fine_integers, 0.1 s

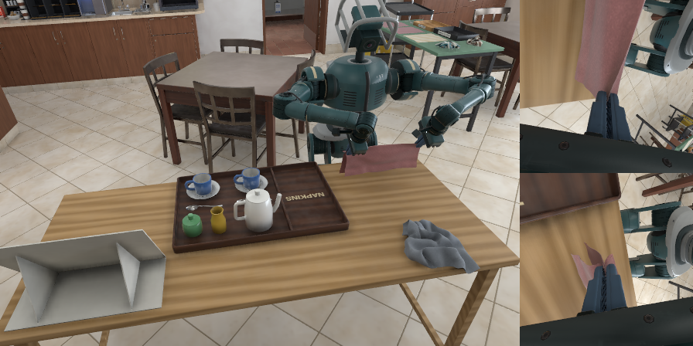R 376 -140 163, -55 0 -84, -84 -1 55, 3. L 371 148 163, -56 -1 -83, -83 -1 56, 3. Base. Camera 1500 -610 863, -83 9 -56, 13 99 -4
37556,-13987,16283,19051,-18821,-5720,312,37125,14751,16252,18948,-18726,-5664,317,0,0,0

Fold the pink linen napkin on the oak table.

36910,-13965,16166,18880,-18675,-5921,543,36478,14773,16236,18787,-18578,-5858,607,5,-22,-1
